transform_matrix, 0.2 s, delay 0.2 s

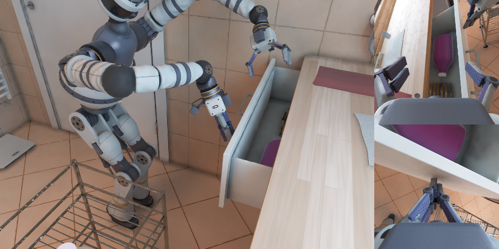R 557 -143 140, 48 -10 -87, 30 -91 27, 0. L 623 80 293, 40 -70 -59, -84 -2 -54, 120. Camera 742 -917 739, -32 75 -58, 92 40 0
right matrix: 0.821 0.304 0.482 0.557 0.396 -0.913 -0.099 -0.143 0.411 0.272 -0.870 0.140; gripper: 0.000
left matrix: -0.367 -0.839 0.401 0.623 -0.713 -0.024 -0.701 0.080 0.598 -0.543 -0.589 0.293; gripper: 0.120

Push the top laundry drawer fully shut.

right matrix: 0.716 0.221 0.662 0.644 0.341 -0.938 -0.055 -0.143 0.609 0.265 -0.747 0.143
left matrix: -0.367 -0.840 0.400 0.623 -0.712 -0.023 -0.702 0.080 0.599 -0.542 -0.589 0.293
